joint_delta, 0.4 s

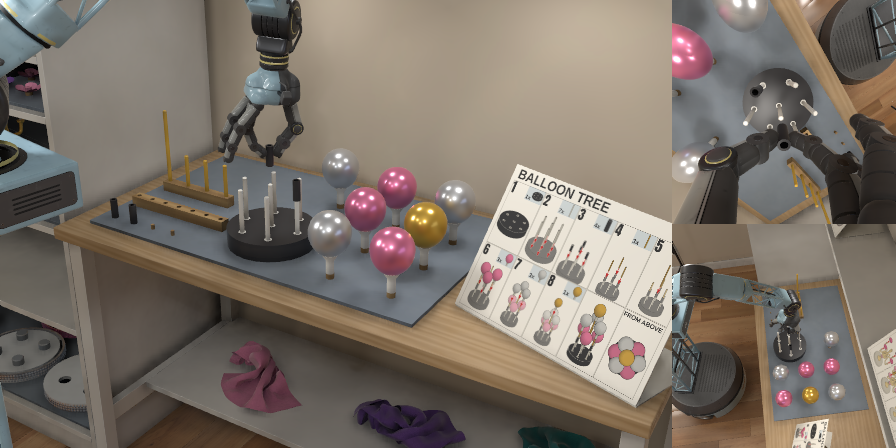R joints 29 46 38 104 -33 47 -124, 701 0 233, -7 4 -100, -87 49 8, 9, tips 0 -18 175, 30 94 176, 0 15 178, -30 94 176. Torso joints 611. Camera -535 -1323 910, 67 61 -43, 68 -74 0

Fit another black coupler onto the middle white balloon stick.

R496506494501494492504491t500520491i500501500m500469484r500500500
